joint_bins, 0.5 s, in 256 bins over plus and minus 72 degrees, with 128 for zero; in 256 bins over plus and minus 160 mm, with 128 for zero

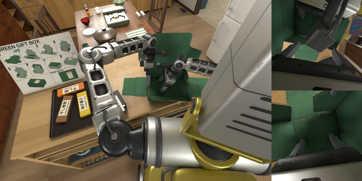R joints 74 15 -86 82 84 -68 -25, 458 59 18, 0 38 -92, 100 1 0, 80. L joints 100 31 -104 86 110 -90 -37, 450 140 104, -22 0 -97, -97 -2 22, 110. Torso joints 399. Base. Camera -43 149 662, 58 8 -81, 7 -100 -5

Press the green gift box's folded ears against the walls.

129 128 129 129 128 127 129 185 128 130 128 133 127 130 131 255 128 128 128 128
